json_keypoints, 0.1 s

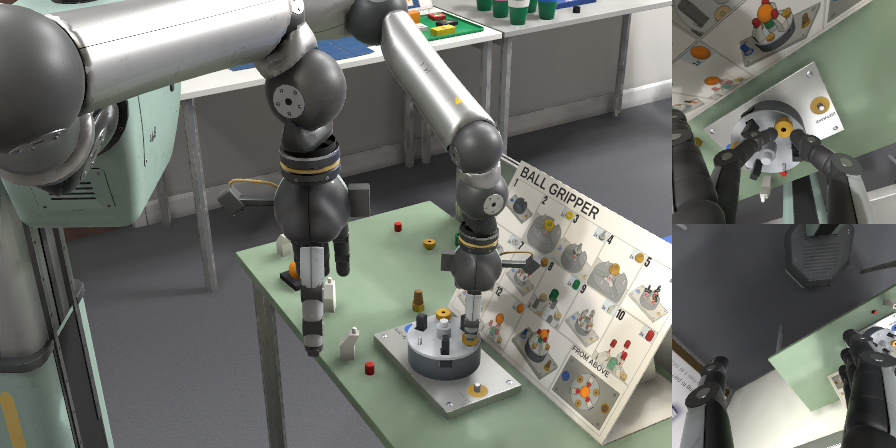R 361 -303 395, 0 0 -100, 0 100 0, 126, tips 0 -75 145, 23 74 147, 0 74 147, -23 74 147. L 564 80 99, -4 2 -100, -11 -99 -1, 13, tips 0 16 145, 23 -103 129, 0 -15 147, -23 -103 129. Base. Camera 440 -1092 897, -6 88 -46, 100 5 -4
{"right": {"points": [361.5, -303.0, 515.5, 361.2, -375.9, 395.4, 361.3, -229.8, 395.6], "thumb": [0.0, -75.3, 145.1], "index": [23.0, 73.7, 146.7], "middle": [0.0, 73.7, 146.7], "ring": [-23.0, 73.7, 146.7]}, "left": {"points": [568.9, 77.5, 219.3, 562.3, 63.3, 99.2, 566.1, 96.3, 99.7], "thumb": [0.0, 16.2, 144.8], "index": [23.0, -103.2, 128.7], "middle": [0.0, -14.8, 147.1], "ring": [-23.0, -102.7, 129.2]}, "base": [0.0, 0.0, 0.000]}

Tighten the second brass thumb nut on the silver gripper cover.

{"right": {"points": [361.4, -303.5, 515.1, 361.1, -376.3, 395.0, 361.1, -230.2, 395.2], "index": [23.0, 73.6, 146.8]}, "left": {"points": [567.9, 77.6, 218.9, 570.1, 64.6, 98.4, 558.3, 95.4, 99.4], "thumb": [0.0, 15.7, 144.6], "index": [23.0, -103.1, 128.8], "middle": [0.0, -14.4, 146.9], "ring": [-23.0, -102.1, 129.4]}, "base": [0.0, 0.1, 0.000]}
